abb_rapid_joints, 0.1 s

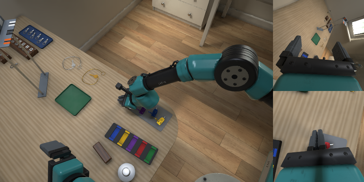R joints -8 67 69 78 -11 73, 838 -62 32, 73 15 -66, 33 -93 15, 3. L joints 1 19 94 95 -11 112, 712 306 416, 90 4 -44, 34 -70 63, 94. Camera 487 226 878, 33 -38 -87, -81 -58 -5
T_ROB_R: MoveAbsJ [-7.6,66.6,69.0,78.3,-10.6,72.6], vmax, fine, tool0;
T_ROB_R: g_MoveTo 3.3;
T_ROB_L: MoveAbsJ [0.6,19.4,93.6,94.6,-10.5,112.4], vmax, fine, tool0;
T_ROB_L: g_MoveTo 94.0;

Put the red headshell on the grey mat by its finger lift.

T_ROB_R: MoveAbsJ [-7.5,66.6,68.9,78.6,-10.6,72.3], vmax, fine, tool0;
T_ROB_R: g_MoveTo 13.3;
